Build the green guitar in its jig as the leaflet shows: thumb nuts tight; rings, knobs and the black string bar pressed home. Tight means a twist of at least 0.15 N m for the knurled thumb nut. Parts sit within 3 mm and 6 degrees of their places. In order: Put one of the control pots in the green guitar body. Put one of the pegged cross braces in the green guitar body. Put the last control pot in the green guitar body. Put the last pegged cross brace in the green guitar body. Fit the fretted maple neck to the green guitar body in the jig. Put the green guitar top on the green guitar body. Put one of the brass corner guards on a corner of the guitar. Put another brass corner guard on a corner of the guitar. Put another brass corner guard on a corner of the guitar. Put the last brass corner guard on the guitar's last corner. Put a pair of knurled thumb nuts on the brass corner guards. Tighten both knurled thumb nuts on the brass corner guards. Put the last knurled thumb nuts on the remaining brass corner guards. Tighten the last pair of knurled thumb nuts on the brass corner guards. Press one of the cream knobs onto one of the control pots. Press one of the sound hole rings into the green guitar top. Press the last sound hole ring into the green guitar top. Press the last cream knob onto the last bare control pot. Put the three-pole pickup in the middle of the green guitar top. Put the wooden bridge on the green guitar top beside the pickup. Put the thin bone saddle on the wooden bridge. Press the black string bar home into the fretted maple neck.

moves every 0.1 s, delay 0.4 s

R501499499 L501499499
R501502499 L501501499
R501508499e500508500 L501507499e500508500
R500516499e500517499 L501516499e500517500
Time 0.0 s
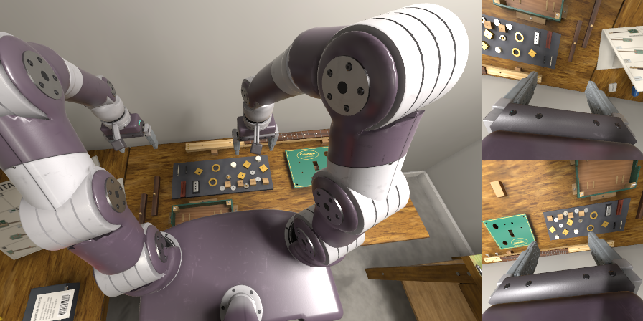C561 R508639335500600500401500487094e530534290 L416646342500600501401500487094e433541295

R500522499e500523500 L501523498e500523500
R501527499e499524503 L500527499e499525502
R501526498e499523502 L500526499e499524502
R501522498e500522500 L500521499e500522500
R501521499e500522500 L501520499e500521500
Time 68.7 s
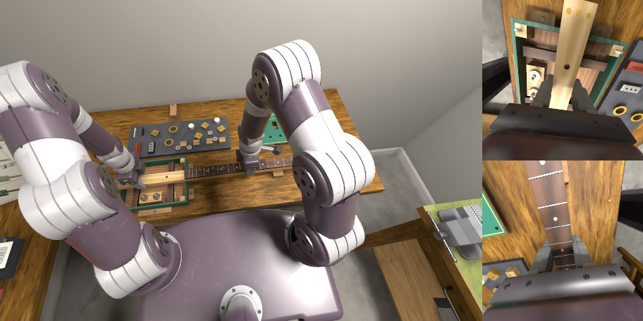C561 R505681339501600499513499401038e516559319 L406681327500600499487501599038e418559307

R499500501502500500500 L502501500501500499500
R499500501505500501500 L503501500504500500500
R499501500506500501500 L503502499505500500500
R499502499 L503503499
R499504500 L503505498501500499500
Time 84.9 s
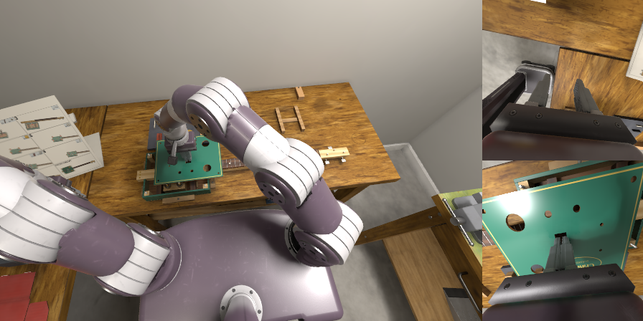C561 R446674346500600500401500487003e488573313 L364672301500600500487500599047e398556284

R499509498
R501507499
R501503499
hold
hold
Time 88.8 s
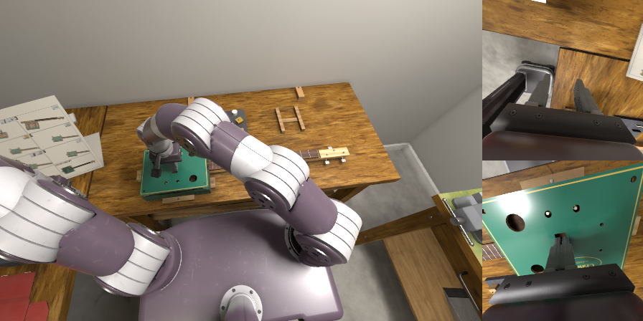C561 R435680339500600500401500487003e481580310 L364672302500600500487500599047e398556284

R501504499
R501505499
R501504499
R501499499
hold
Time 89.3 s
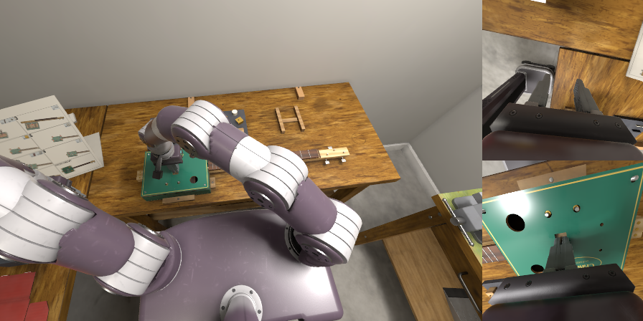C561 R435683339500600500401500487003e480582310 L364672302500600500487500599047e398556284

hold
hold
hold
hold
hold
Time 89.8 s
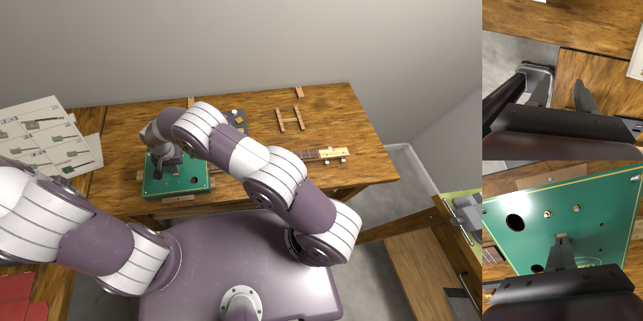C561 R435684339500600500401500487003e480583310 L364672302500600500487500599047e397556284

hold
hold
hold
R501500498
hold
hold
R501500499
R501501500
R501502500
R501499499
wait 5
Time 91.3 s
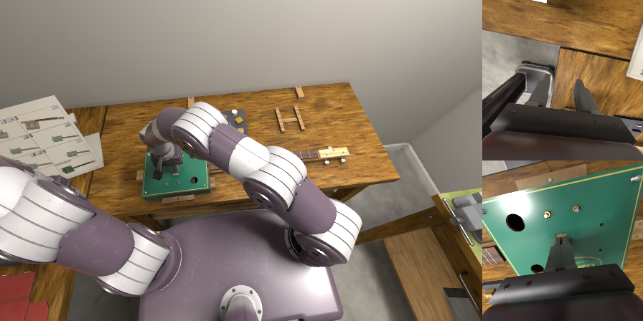C561 R435684339500600500401500487003e480583310 L364672302500600500487500599047e397556284

hold
R501499500500500500495
hold
hold
hold
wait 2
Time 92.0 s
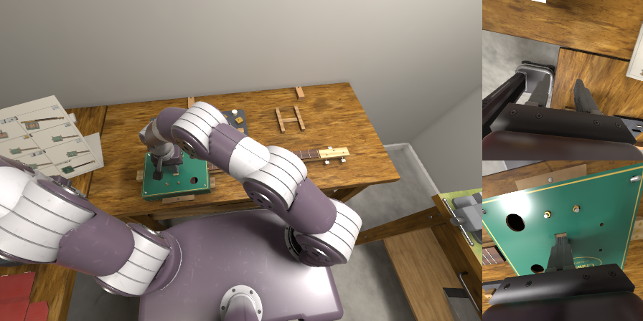C561 R435684339500600500401500487000e480583310 L364672302500600500487500599047e398556284

R502499499
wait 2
R502488500
R502476500
R501469499
R501471499
R501482499
hold
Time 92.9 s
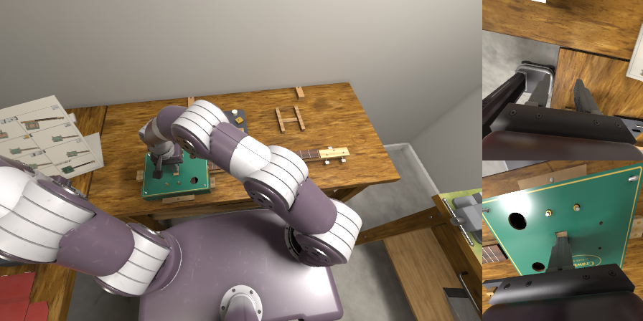C561 R435681339500600500401500487000e481582310 L364672301500600500487500599047e398556284

R501499499
hold
B500499500
B504493500
B511481500
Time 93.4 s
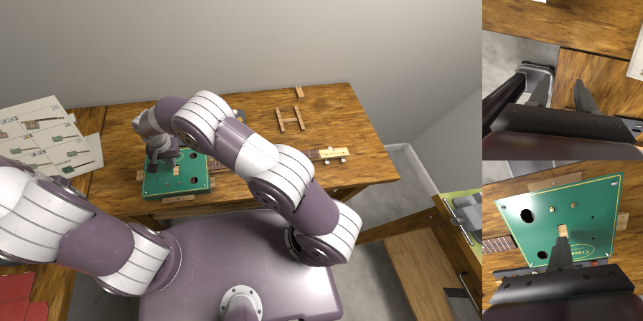C561 R435672339500600500401500487000e483575308 L364672302500600500487500599047e397556284

B519468500
B525457500
B530450501
B531448501
B529451500
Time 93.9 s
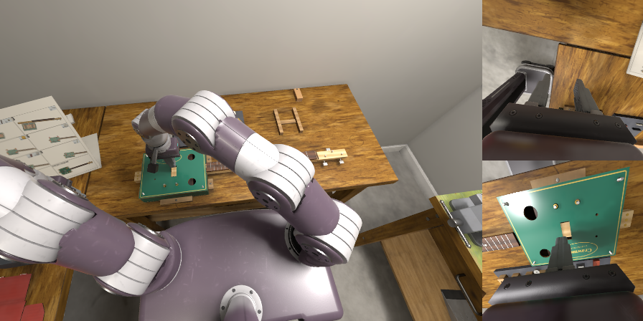C561 R437672340500600500401500487000e484575309 L365672302501600500487500599047e399556285

B525457500
B519467500
B512480500
hold
hold
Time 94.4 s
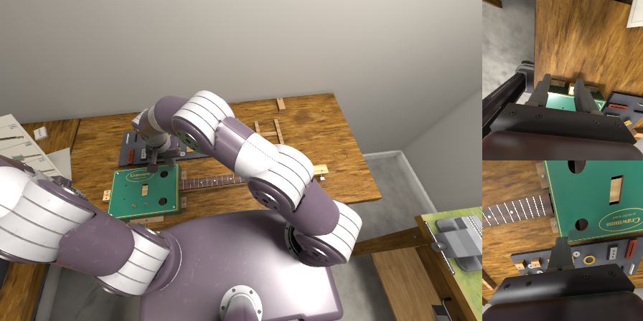C562 R435672339500600500401499487000e480575306 L363671301500600499487501599047e394556281

hold
hold
hold
hold
hold
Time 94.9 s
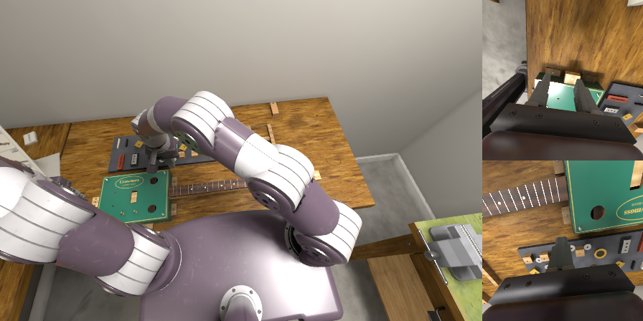C561 R435672339500600500401500487000e483575308 L364672301500600500487500599047e397556284

hold
hold
hold
R506499499 L503499503500499500497
R512499499 L505499508500497500500
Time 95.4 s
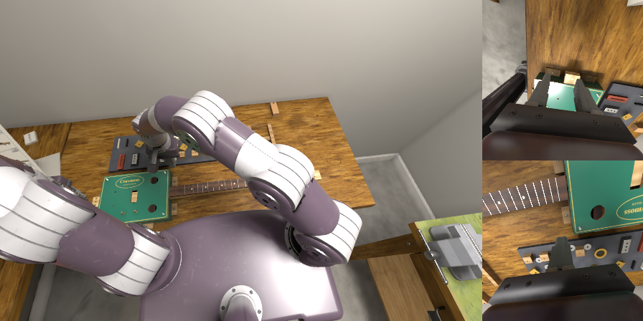C561 R435672339500600500401500487000e483575308 L364672301500600500487500599047e397556284

R526499499 L508499519500492500500
R540498499 L512500531500487500500
R556499499 L518501545500481501500
R565499500 L522502554500478501500
R570499499 L524501560500475501500
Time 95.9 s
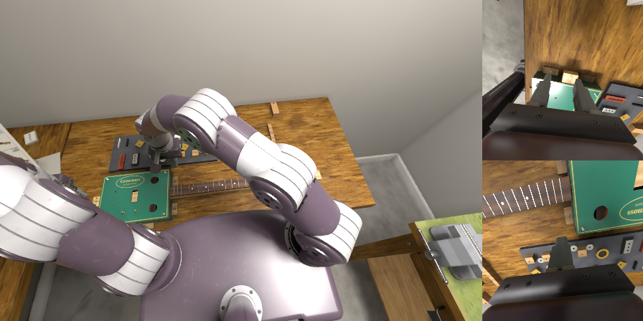C561 R438672339500600500401500487000e484573308 L365672304500600500484500599044e398556285

R568498499 L524501561501475500500
R561499498 L523502561501475500500
R551499498 L522502561501475500500
R539499498 L522502560501475500500
R528499499 L521502556501477500500
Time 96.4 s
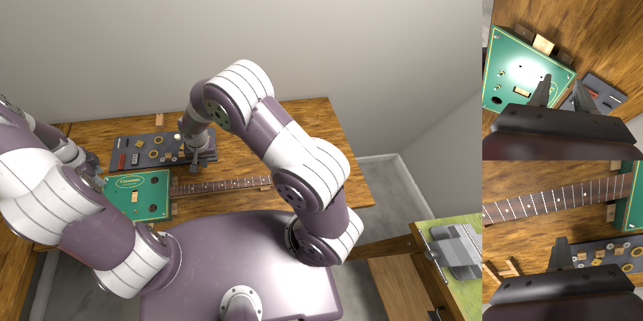C561 R468672339499600500401499487000e498561310 L374673330500600499449501586044e404560299

R517499499 L518502549501480500500
R509499499 L516502541501483500500
L512505530501487500500
L508509520501492501500
L505514511501495501500
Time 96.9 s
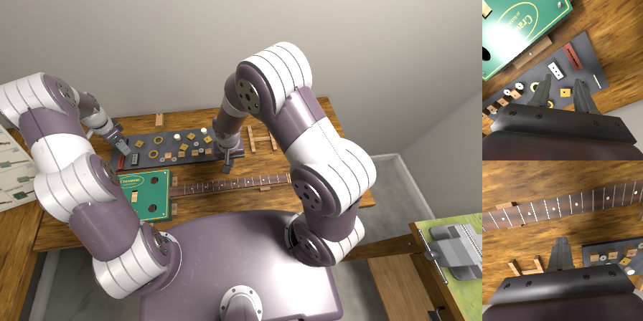C561 R489672339499600500401499487000e510555311 L385674360500600499418501557044e411570315

L503516505
L502511501
hold
L501499499501500500500
hold
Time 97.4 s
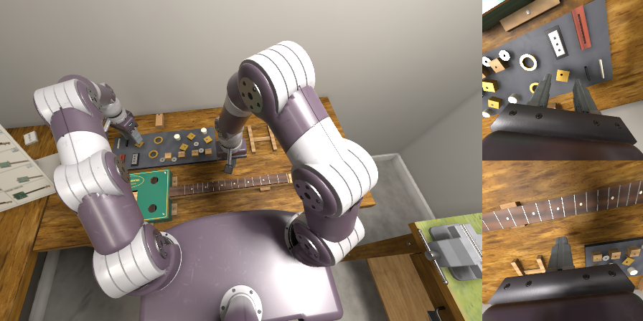C561 R490672338500600500401500487000e511554310 L390679373500600499409500541044e415580323

hold
hold
hold
L501508500
L501517501
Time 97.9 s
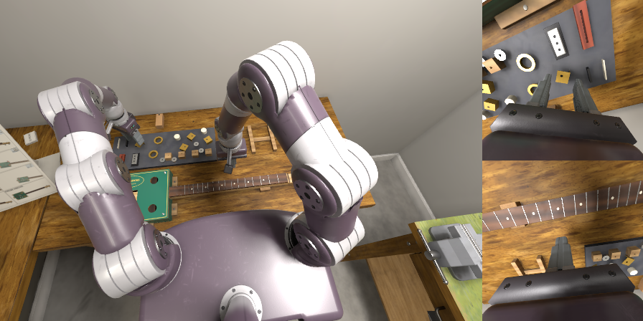C561 R490672338500600500401500487000e511554311 L390681373500600500409500541044e415582324

L501519500
L501514500
hold
L502501499
hold
hold
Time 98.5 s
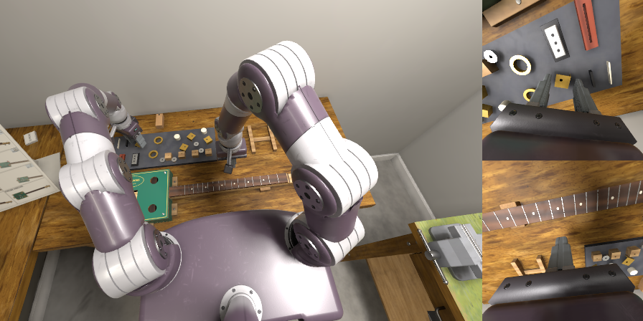C561 R490672338500600500401500487000e511555310 L390688373500600500409500541044e414586325

L501499499500500500460
L501499499500500500460
L501499499500500500464
hold
hold
